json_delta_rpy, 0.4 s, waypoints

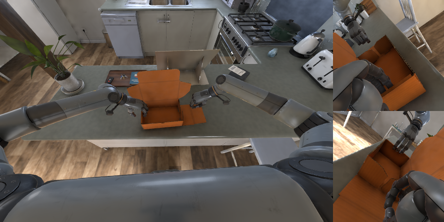R 514 -214 62, 1 13 -99, 4 99 13, 0, tips 17 39 107, 24 50 109, 6 44 69, -13 41 62. L 471 135 79, -1 0 -100, -8 100 0, 41, tips 17 -18 124, 26 -75 125, 6 -75 125, -15 -75 121. Base. Head -4 57. Camera 120 -5 651, 54 -4 -84, -7 -100 0

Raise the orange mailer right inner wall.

{"right": {"position": {"x": 0.3, "y": -37.8, "z": -8.9}, "grip": 0.14, "thumb": {"thumb_x": 0.0, "thumb_y": -19.2, "thumb_z": 0.9}, "index": {"index_x": 2.0, "index_y": 21.1, "index_z": 0.9}, "middle": {"middle_x": 0.0, "middle_y": 0.0, "middle_z": 5.0}, "ring": {"ring_x": 0.0, "ring_y": -1.0, "ring_z": 3.8}}, "left": {"position": {"x": 9.6, "y": -10.2, "z": -10.9}, "rotation": {"roll": 0.0, "pitch": 0.0, "yaw": 1.0}, "grip": 0.31, "thumb": {"thumb_x": 0.0, "thumb_y": -5.0, "thumb_z": 0.0}, "index": {"index_x": -1.1, "index_y": 6.9, "index_z": 0.0}, "middle": {"middle_x": 0.0, "middle_y": 5.9, "middle_z": 0.0}, "ring": {"ring_x": 0.1, "ring_y": 5.9, "ring_z": 0.0}}}
